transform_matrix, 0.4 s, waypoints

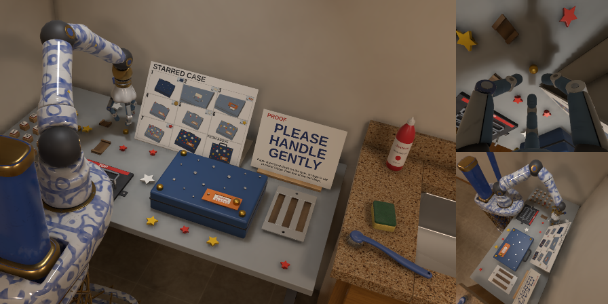R 577 57 74, -2 0 -100, 23 -97 0, 38, tips 0 -27 147, 23 13 147, -24 14 147. Base. Camera -855 -627 1215, 76 15 -63, 26 -96 9
matrix: 0.972 0.235 -0.015 0.577 0.235 -0.972 -0.004 0.057 -0.016 0.000 -1.000 0.074; gripper: 0.038; thumb: 0.000 -0.027 0.147; index: 0.023 0.013 0.147; middle: -0.024 0.014 0.147
base: 0.000 0.000 0.000

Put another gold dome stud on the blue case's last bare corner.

matrix: 0.965 0.262 -0.004 0.580 0.262 -0.965 0.003 0.058 -0.003 -0.004 -1.000 0.035; index: 0.024 0.013 0.147; middle: -0.024 0.014 0.146
